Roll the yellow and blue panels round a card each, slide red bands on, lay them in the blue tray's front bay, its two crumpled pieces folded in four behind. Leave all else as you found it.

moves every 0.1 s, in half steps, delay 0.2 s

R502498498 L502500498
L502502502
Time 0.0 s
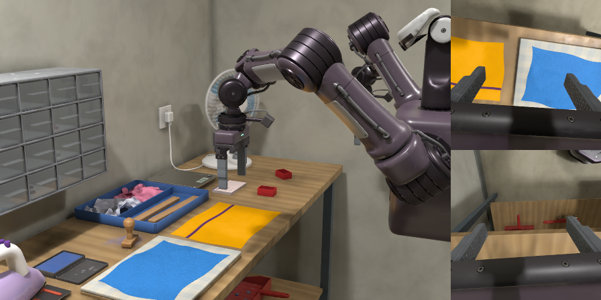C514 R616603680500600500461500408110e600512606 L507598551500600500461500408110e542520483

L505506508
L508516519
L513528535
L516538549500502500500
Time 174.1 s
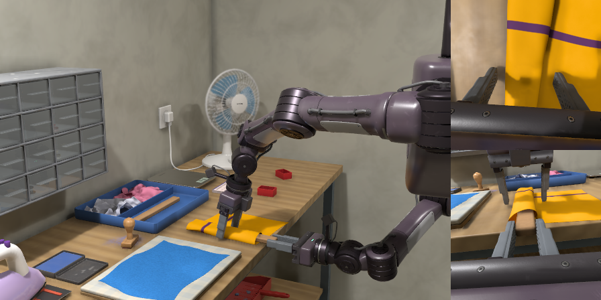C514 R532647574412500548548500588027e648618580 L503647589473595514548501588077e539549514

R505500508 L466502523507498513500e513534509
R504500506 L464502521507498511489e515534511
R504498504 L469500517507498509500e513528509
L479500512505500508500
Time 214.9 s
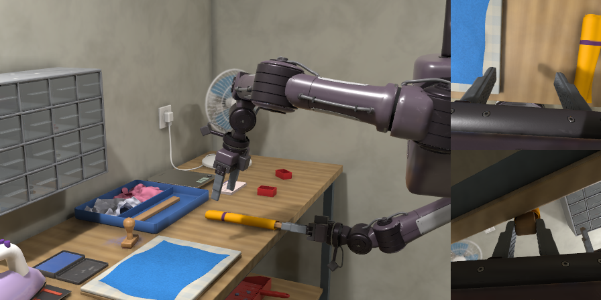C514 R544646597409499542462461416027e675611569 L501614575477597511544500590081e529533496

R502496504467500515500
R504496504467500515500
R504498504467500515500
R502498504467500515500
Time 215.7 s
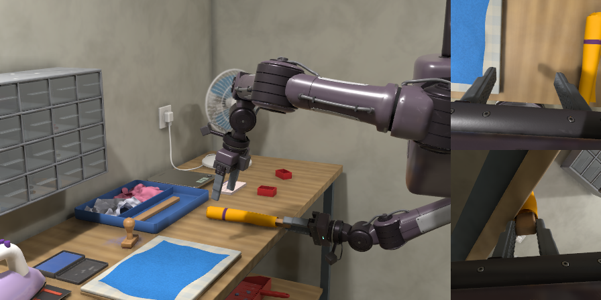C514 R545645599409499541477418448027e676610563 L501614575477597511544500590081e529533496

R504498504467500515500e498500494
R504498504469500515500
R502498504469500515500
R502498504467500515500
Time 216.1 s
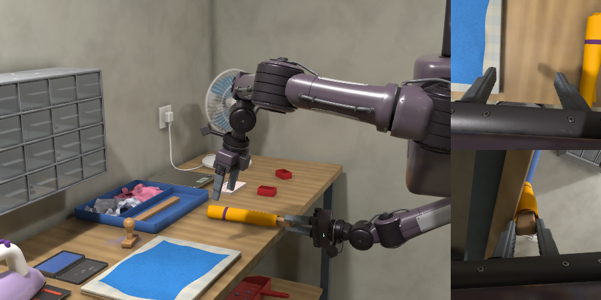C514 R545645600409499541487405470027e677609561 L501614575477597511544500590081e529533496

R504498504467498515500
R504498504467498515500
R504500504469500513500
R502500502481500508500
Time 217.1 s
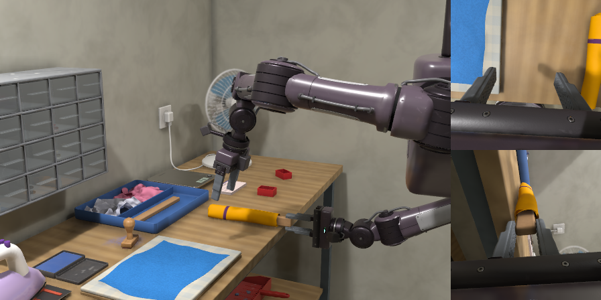C514 R546645602409500541502400504027e676609557 L501614575477597511544500590081e529533496

R502498502473500512500
R504498504467500515500
R504498504467500515500
R502498504467500515500
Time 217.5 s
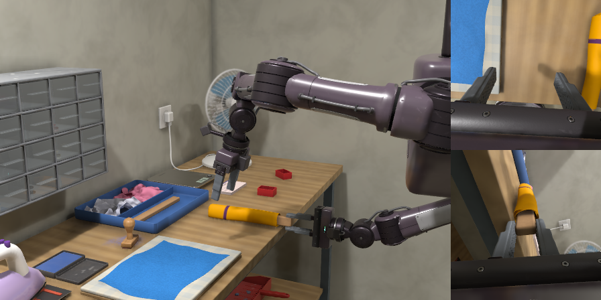C514 R546645603409500541509403521027e676609555 L501614575477597511544500590081e529533496

R502498502467500515500
R504498502467500515500
R504500502467500515500
R502500504467500515500
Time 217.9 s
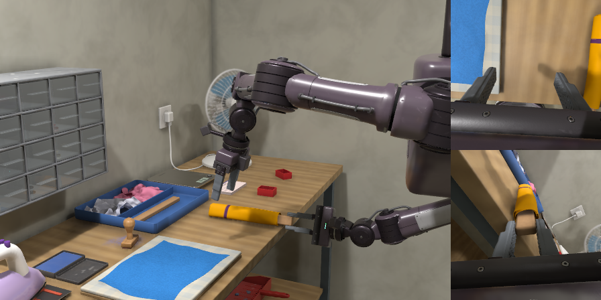C514 R547645604409500541520413545027e675608552 L501614575477597511544500590081e529533496

R502500504469498515500
R504500504469498515500e496502498
R504500502467500515500
R502500502467500515500
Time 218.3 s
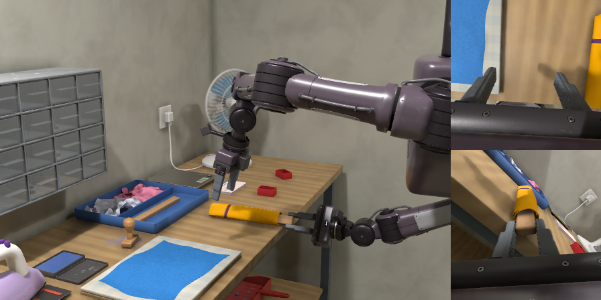C514 R547645605408500540528429565027e674608550 L501614575477597511544500590081e529533496

R502500502467500515500
R502502502467500515500
R504502502467500515500
R504500502467500515500
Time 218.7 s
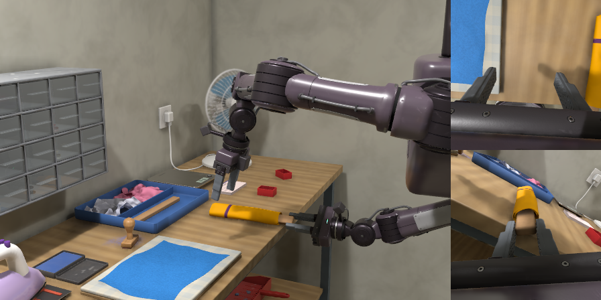C514 R548646605408500540535451580027e672608547 L501614575477597511544500590081e529533496

R502502502467500513500e494502497
R502502502467498513500
R502502500467498515500e498502504
R502502500467500515500e499502506
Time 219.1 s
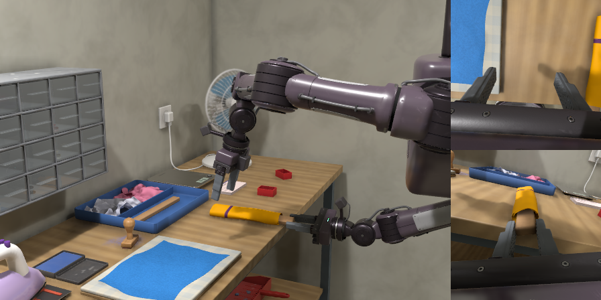C514 R548646606408500540538477590027e671608545 L501614575477597511544500590081e529533496

R502502500471500512500
R502500500483500507500
hold
hold
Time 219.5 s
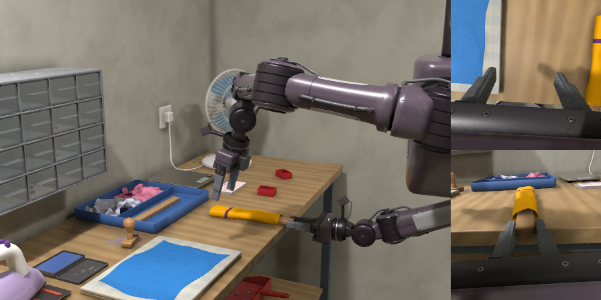C514 R548647607408500539539500592027e671608545 L501614575477597511544500590081e529533496

hold
R502498498500500500534
hold
hold
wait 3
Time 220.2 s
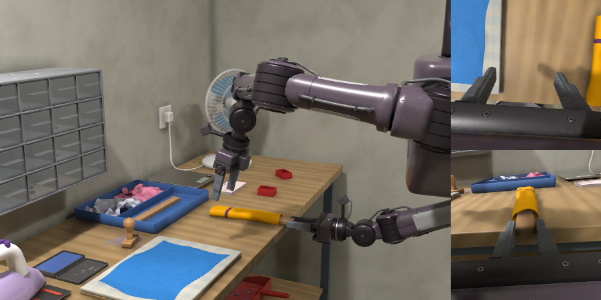C514 R548647607408500540540500592034e671608545 L501614575477597511544500590081e529533496

hold
hold
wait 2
R508500495539500481500
R513500493575498464500
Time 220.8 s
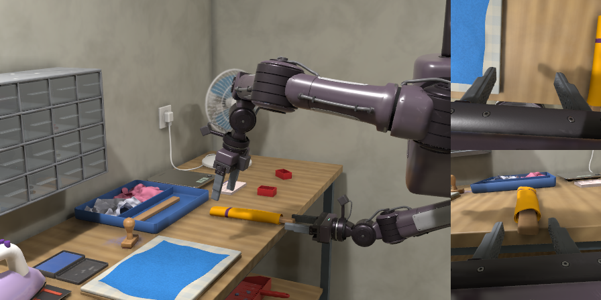C514 R548647607408500540540500592061e671608545 L501614575477597511544500590081e529533496

R519500492587498457500
R521500492587498457500
R521500488587496457500
R523500490587494457500e533490539
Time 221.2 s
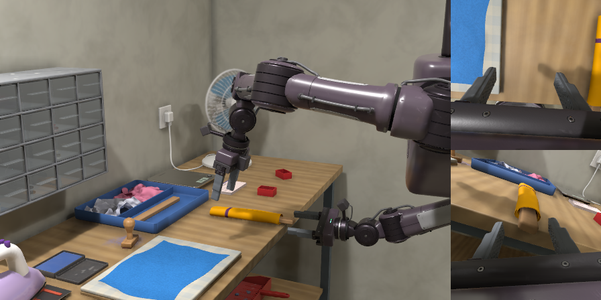C514 R551647605408504539531444577061e678606551 L501614575477597511544500590081e529533496

R520496502587494459500e530492548
R517494515587494459500e524492552
R512492523587492457500
R512490527587492457500
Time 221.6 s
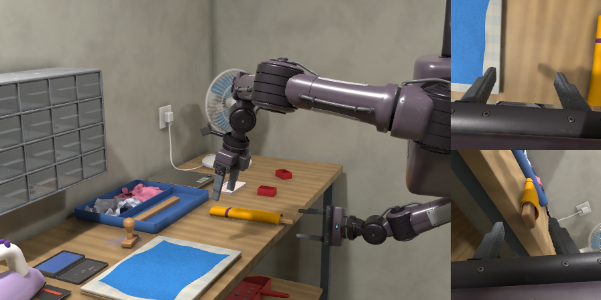C514 R556647605408507539503403525061e685604560 L501614575477597511544500590081e529533496

R512490529587490457500
R515490531587490457500
R515490531587488457500
R515488531587488459500
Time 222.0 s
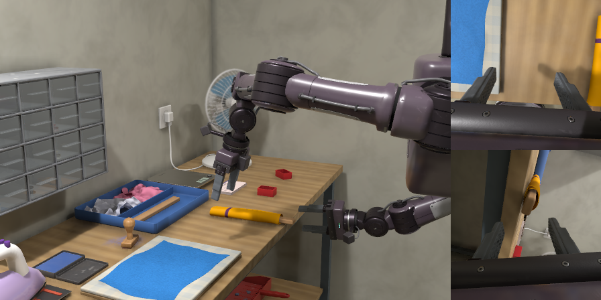C514 R558645612408511539472413460061e689601573 L501614575477597511544500590081e529533496

R513488533585486459500
R513488533585486457500e508474570
R511486533587484457500e504472572
R511486533587484459500e502472566
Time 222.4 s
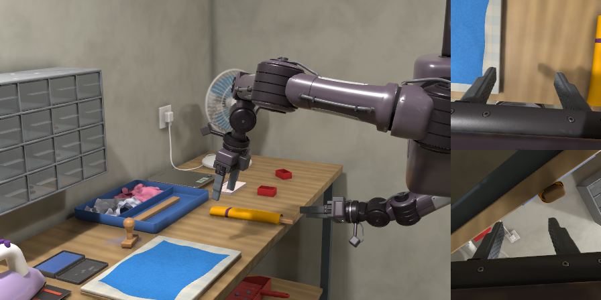C514 R561643619409515538459467415061e692596587 L501614575476597511544500590081e529533496

R511486535585484459500
R509486533585482457500
R509486533585480457500
R509486533585480459500
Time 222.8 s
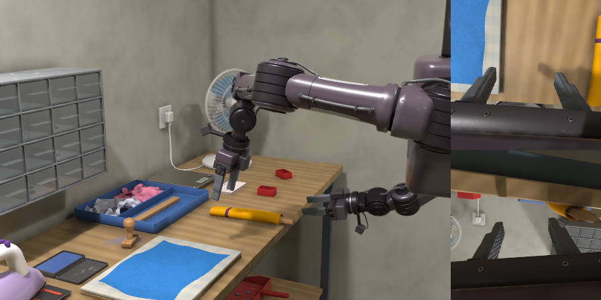C514 R563640628410520538472538412061e692588601 L501614575476597511544500590081e529533496

R509486533585478459500
R511486531585478459500
R509486529585478459500
R508488527585476459500e477450556
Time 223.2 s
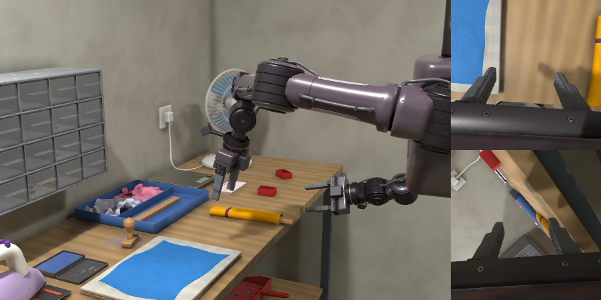C514 R565638635410524537504588453061e690578614 L501614575476597511544500590081e529533496

R508488527583474459500
R508490527583474459500
R508490523585474459500
R508490521585472459500
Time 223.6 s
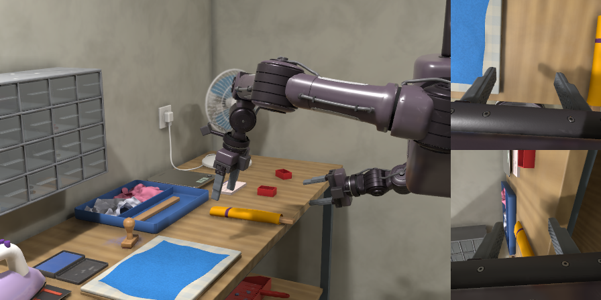C514 R567636642411528537536591517061e685566626 L501614575477597511544500590081e529533496

R508490519583472459500
R508490519581472459500
R505492514575472464500e457456532
R503494508567472466500e517500491
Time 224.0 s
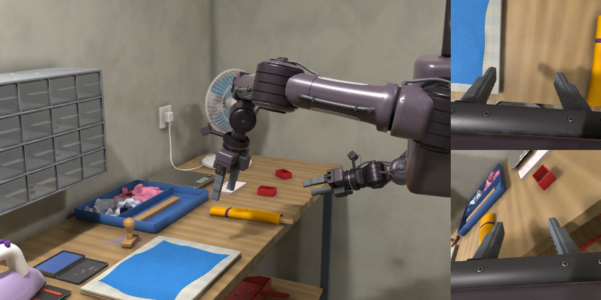C514 R568634647413532537549547574061e675554635 L501614575476597511544500590081e529533496

R501492512550480474500e548522470
R497494514523492486500e527516482
R482498522503498492500e502514496
R465504535497500490500e492514503
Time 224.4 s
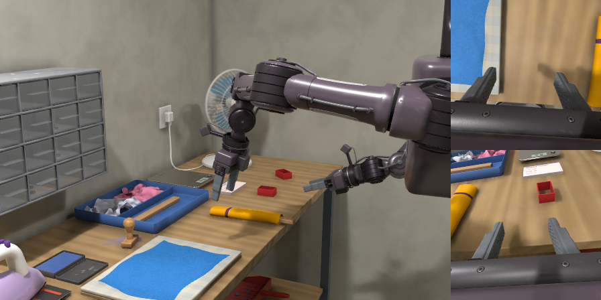C514 R568633650414535537540500592061e680555632 L501614575476597511544500590081e529533495

R454506546495500486500e484522505
R452506550493500485500e473518512
R454506550493500485500e465514517
R456504548493500487500
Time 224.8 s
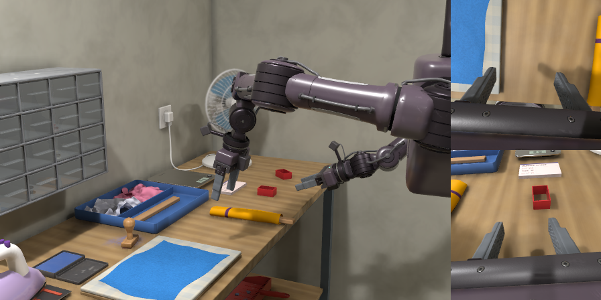C514 R559635659417543536539499592061e677559633 L500615575477597511544500590081e529533496

R460502546495500486500
R471500533497500490500
R481498518498500494500
hold
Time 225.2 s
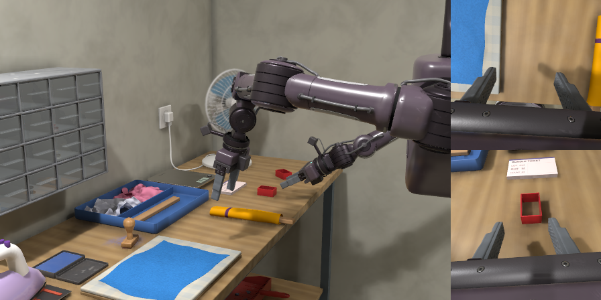C514 R550636670422553534539499592061e671565635 L501614575476597511544500590081e529533495

R500496500
R502496498
hold
hold
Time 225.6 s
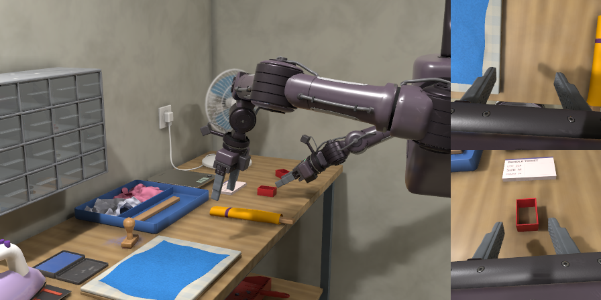C514 R548637672423555533539499592061e670566635 L501614575476597511544500590081e529533495

hold
R504496496
hold
hold
R502496498
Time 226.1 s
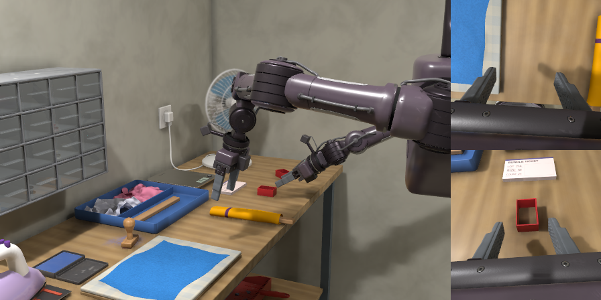C514 R548636671423555533539499592061e670566635 L501614575477597511544500590081e529533495

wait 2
R496502502
R489508507500502500497
R477518510
R467526515500504500500
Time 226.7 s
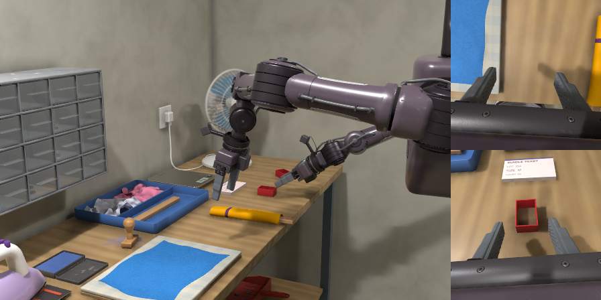C514 R546638672423555534540500592061e669569634 L501614575476597511544500590081e529533495

R463530515
R465528515500502500497
R473520510
R482512506
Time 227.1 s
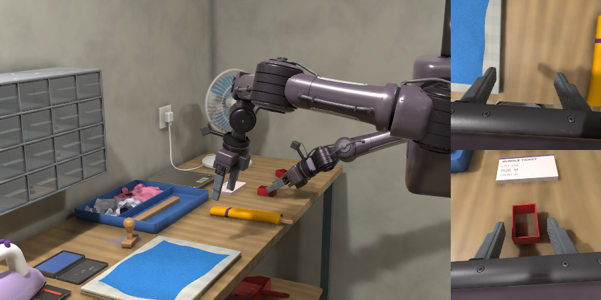C514 R538644676424555535542500591055e661581632 L500614575477597511544500590081e529533495

R492504501
R500500498
hold
hold
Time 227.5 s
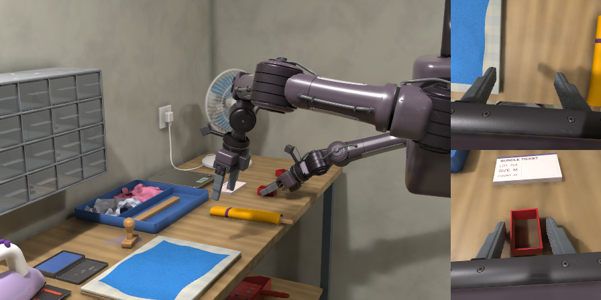C514 R536646677424555535542500591055e658584631 L501614575476597511544500590081e529533495

R502496498500500500497
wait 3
R502498498502500500497
hold
R502498498500500500497
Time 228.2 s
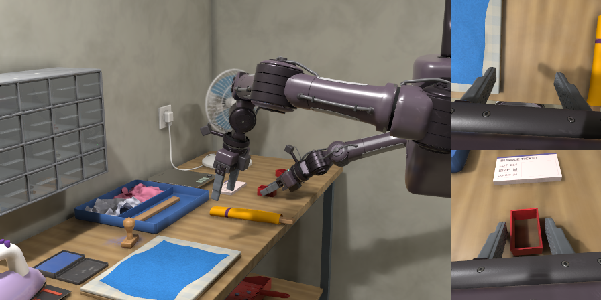C514 R536646677424555535542500591049e658584631 L501614575477597511544500590081e529533495

hold
R502496498500500500497
hold
R502498498500500500497
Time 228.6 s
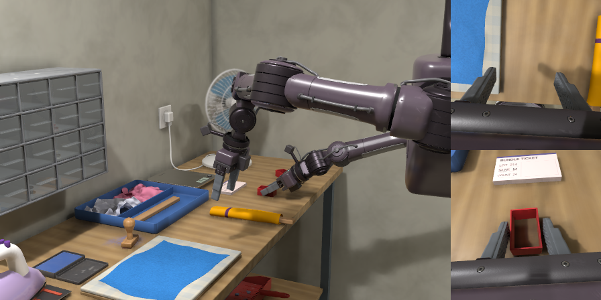C514 R536646677424555535542499591043e658584631 L501614575477597511544500590081e529533495

hold
R502496498500500500497
hold
R502496498500500500497
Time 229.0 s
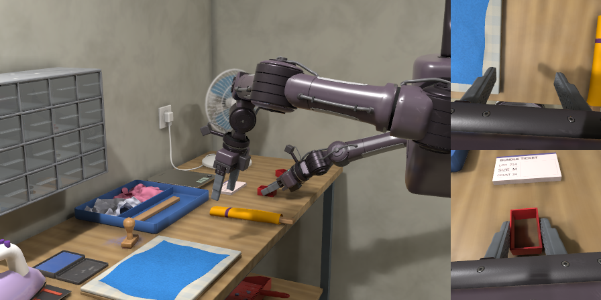C514 R536647677424555535542500591038e658584631 L501614575477597511544500590081e529533495

R502498496
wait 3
R502490498
R504482496
R506468496
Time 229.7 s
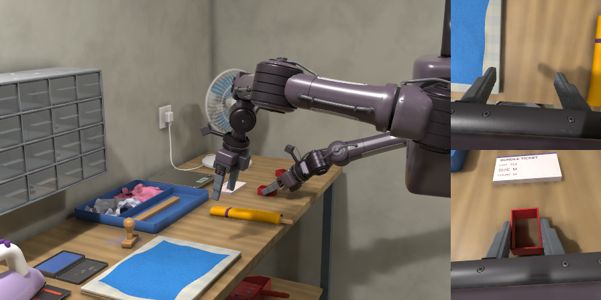C514 R536646677424555535542500591038e658583631 L501614575477597511544500590081e529533495

R510456495
R510450495
R510454495
R506464496
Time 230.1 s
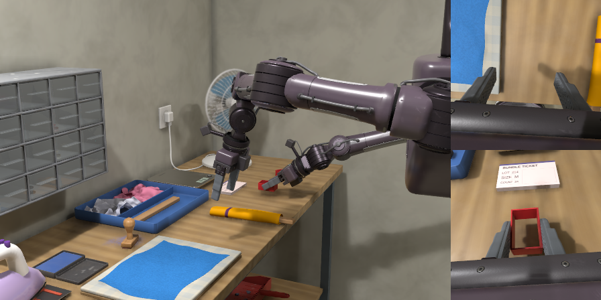C514 R537639677424555535542500591038e662578633 L501614575477597511544500590081e529533495

R505476494498502502500
R509484485481508512500
R514486475462516521500e519508488
R517486468450518526500
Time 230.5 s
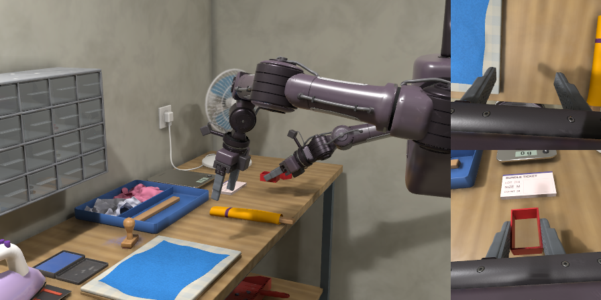C514 R538632676424555535543503590038e664574634 L500614575477597511544500590081e529533495

R519486464448518524500
R521484460450518522500
R522482456450518522500
R526482454448518520500
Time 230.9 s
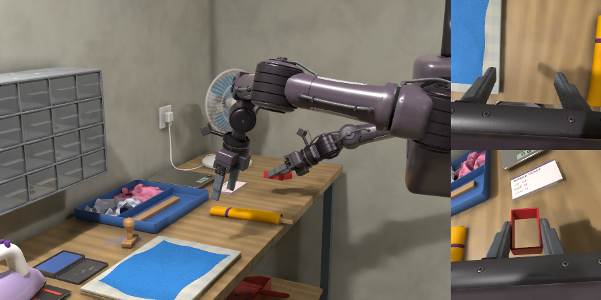C514 R542630669418552526550543575038e671575631 L501614575477597511544500590081e529533495

R528480449445516519500e533528463
R528480447445514519500e533532459
R528480445447514517500
R521486438447514515500
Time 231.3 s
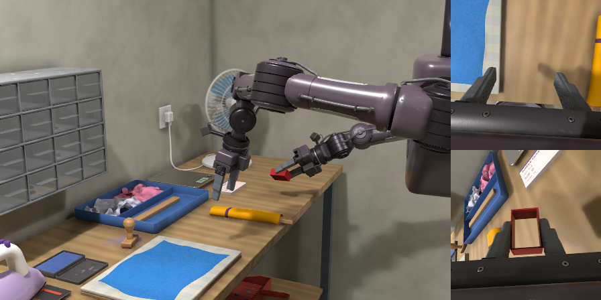C514 R547626659414548516550575544038e680579623 L501614575477597511544500590081e529533495

R514494433445514515500
R508502429443514513500
R504506425443512511500
R503508421445510509500
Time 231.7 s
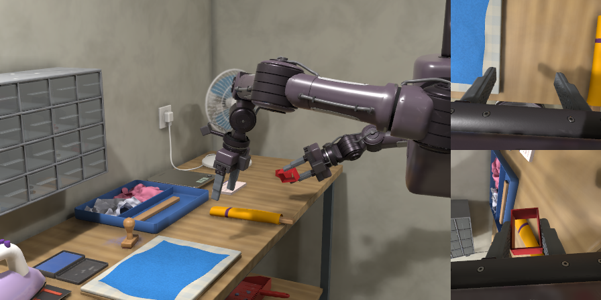C514 R552624646410543507543590503038e685586613 L501614575477597511544500590081e529533496

R505510421445510509500
R505508421442510507500
R503508419442508505500
R503508417442508505500
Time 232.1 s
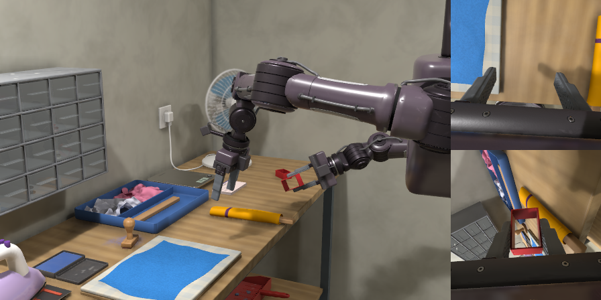C514 R552627629407538498535585461038e687593602 L501614575477597511544500590081e529533496

R505508417442508503500
R507510419442506501500
R505508419442506501500
R503514419442504499500
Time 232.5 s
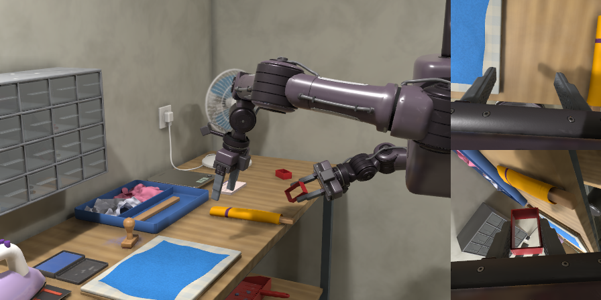C514 R553629612406532488530560425038e689597591 L501614575477597511544500590081e529533496

R504518423442504497500
R504522425442502497500
R502522426443502495500
R502522428443502493500
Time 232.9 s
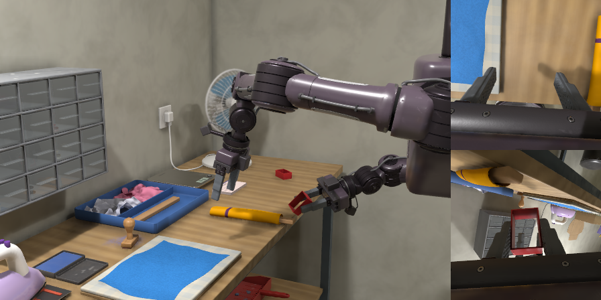C514 R554632595406526478527520406038e689601581 L501614575477597511544500590081e529533496

R504522427443500493500
R504520429443500491500
R504518431443498489500
R509516435443498489500
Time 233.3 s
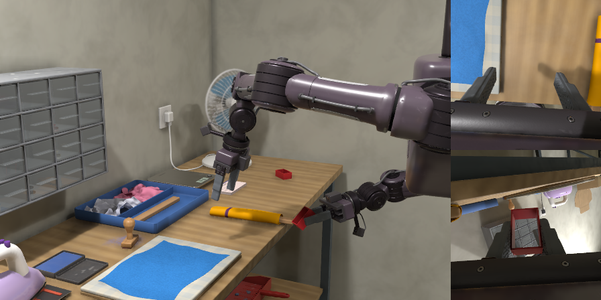C514 R555638579407519469526476406038e687603573 L501614575477597511544500590081e529533496

R513514441443498487500
R517512442443496487500
R519512444445494485500
R520510448446494482500
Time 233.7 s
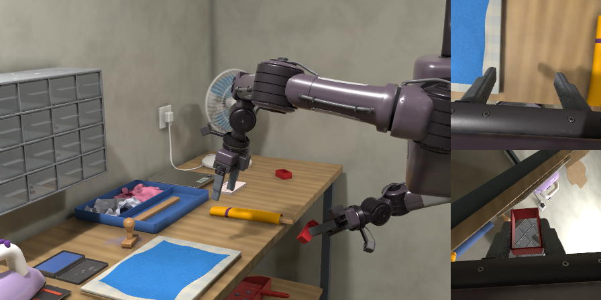C514 R557641566409513461522436426038e686604567 L501614575477597511544500590081e529533496

R518510452444492483500
R516508454444492483500
R515506459446492480500
R513504465448490478500
